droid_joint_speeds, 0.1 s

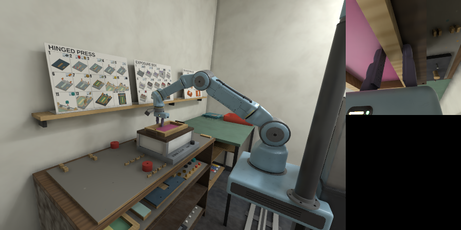R joints -9 53 -13 65 -9 74 66, 711 30 961, 0 0 -100, 100 -1 0, 29. Torso joints 543. Base. Camera 70 826 1254, 54 -82 -21, -83 -56 6

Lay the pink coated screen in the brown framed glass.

[-0.01, 0.00, -0.01, -0.06, -0.03, 0.08, -0.01, 0.49, 0.000, 0.000, 0.000, 0.00]
